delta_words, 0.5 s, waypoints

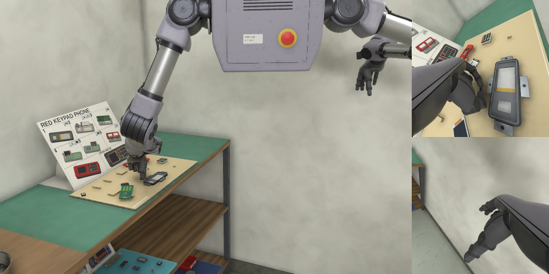R 631 303 1554, 0 100 0, 6 0 100, 96, tips 15 -12 123, 26 105 124, 5 106 125, -16 106 122, -40 102 103. L -275 640 1489, 0 100 -1, 18 -1 -98, 1, tips 15 -34 109, 22 -57 110, 5 -44 66, -12 -41 59, -27 -39 54. Base. Camera 648, -1 30 95, 100 2 0

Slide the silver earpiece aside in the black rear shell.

L right 0 open 6t500504500i501495500m500500504r500501503l500501503 B500500500
